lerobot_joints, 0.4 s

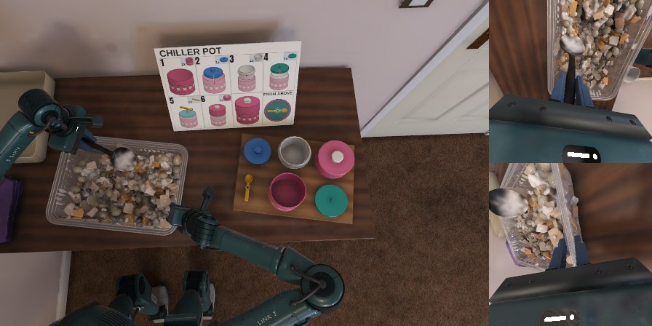R joints 104 70 -123 134 -118 35 90, 397 -164 948, 41 49 -77, -12 -81 -58, 17. L joints 98 7 -81 52 -87 103 -58, 566 46 1087, -5 -2 -100, -97 26 4, 19. Torso joints 411. Base. Camera 263 -361 1904, 26 -1 -97, -6 -100 0
{"right_j1.pos": 103.5, "right_j2.pos": 69.7, "right_j3.pos": -123.1, "right_j4.pos": 134.1, "right_j5.pos": -117.8, "right_j6.pos": 34.6, "right_j7.pos": 90.0, "right_grip.pos": 15, "left_j1.pos": 97.6, "left_j2.pos": 7.1, "left_j3.pos": -81.0, "left_j4.pos": 52.3, "left_j5.pos": -87.1, "left_j6.pos": 103.4, "left_j7.pos": -58.5, "left_grip.pos": 17, "t1.pos": 410.5, "forward.pos": 0.0, "left.pos": 0.0, "turn_left.pos": 0.0}

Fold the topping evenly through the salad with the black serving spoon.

{"right_j1.pos": 103.7, "right_j2.pos": 69.7, "right_j3.pos": -123.3, "right_j4.pos": 134.0, "right_j5.pos": -117.3, "right_j6.pos": 34.2, "right_j7.pos": 88.7, "right_grip.pos": 0, "left_j1.pos": 89.2, "left_j2.pos": 11.6, "left_j3.pos": -78.4, "left_j4.pos": 56.4, "left_j5.pos": -85.3, "left_j6.pos": 94.4, "left_j7.pos": -59.1, "left_grip.pos": 8, "t1.pos": 410.6, "forward.pos": 0.0, "left.pos": 0.0, "turn_left.pos": 0.0}
